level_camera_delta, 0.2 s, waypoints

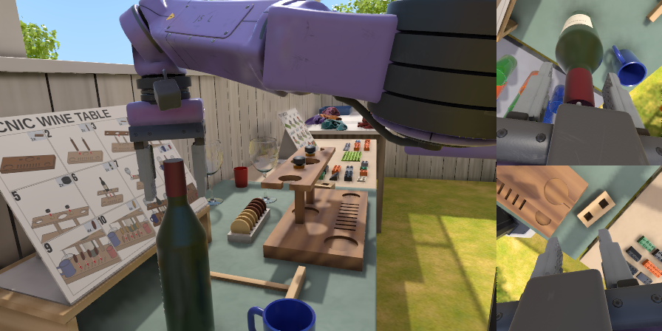R 246 28 1119, -18 98 -10, -47 0 88, 44. L -109 135 441, 0 100 0, 100 0 8, 60. Base. Camera 1153, -1 24 97, 100 5 0

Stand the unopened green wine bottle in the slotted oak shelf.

R500500500 L500505500500500500500 B500500500
